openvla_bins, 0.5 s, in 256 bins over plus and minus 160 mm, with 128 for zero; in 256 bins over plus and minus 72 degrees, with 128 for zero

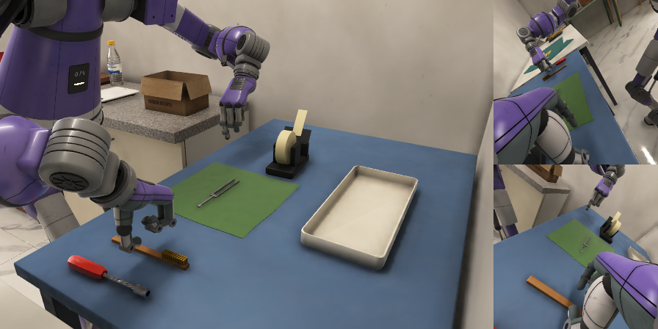R -162 124 612, 0 91 42, 48 -37 80, 15, tips 17 26 107, 17 69 107, 6 43 74, -10 40 66. L -38 -87 972, 0 91 41, 38 -38 84, 24, tips 15 -19 124, 15 -74 125, 6 -44 74, -10 -40 66. Base. Camera 396, 0 -91 -42

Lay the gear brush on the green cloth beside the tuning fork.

131 140 133 127 126 127 40 128 128 128 128 128 128 128 128 128 128 128 128 128 128 128 128 128 128 65 128 128 128 128 128 128 128 128 128 128 128 128 128 128 128
